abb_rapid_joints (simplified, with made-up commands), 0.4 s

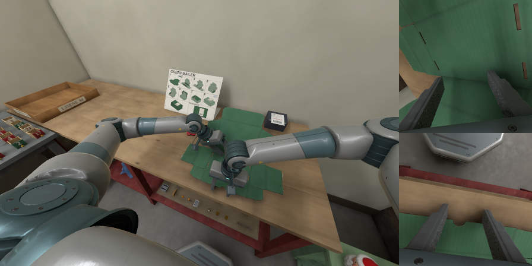R joints 91 7 -109 119 -100 68 -73, 394 68 16, -2 8 -100, -12 99 9, 60. L joints 57 49 -70 115 -106 52 -122, 581 97 42, 25 -62 -74, 13 78 -61, 76. Torso joints 665. Base. Head 26 43. Camera 124 37 596, 66 32 -68, 44 -90 0
T_ROB_R: MoveAbsJ [90.8,6.9,-109.0,119.5,-99.7,68.3,-72.7], v10, fine, tool0;
T_ROB_R: g_MoveTo 59.9;
T_ROB_L: MoveAbsJ [57.3,48.8,-70.3,115.4,-106.3,51.6,-121.7], v10, fine, tool0;
T_ROB_L: g_MoveTo 76.0;
Set_torso [664.9];
Set_base [0.0,0.0,0.0];
Set_head [26.4,43.0];

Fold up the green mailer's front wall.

T_ROB_R: MoveAbsJ [94.0,0.3,-111.2,118.9,-102.0,74.3,-63.3], v80, fine, tool0;
T_ROB_R: g_MoveTo 59.8;
T_ROB_L: MoveAbsJ [56.3,48.6,-70.7,114.3,-105.7,50.6,-122.8], v30, fine, tool0;
T_ROB_L: g_MoveTo 78.0;
Set_torso [663.9];
